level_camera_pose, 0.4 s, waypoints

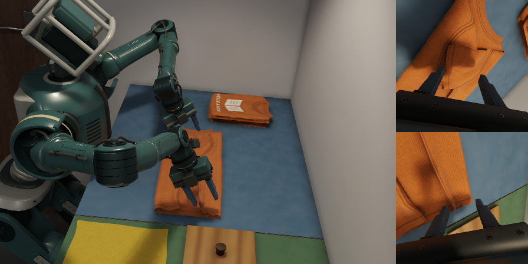R 83 854 1061, 46 89 -4, 89 -46 -5, 54. L 28 843 1390, 39 90 18, 81 -43 39, 70. Base. Camera 1708, 4 51 86, 100 -8 0
R521714515546589496589454495054 L507711598539590518581457539070 B500500500

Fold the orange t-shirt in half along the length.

R521716515507600499600492494060 L507713597513599506589486543080
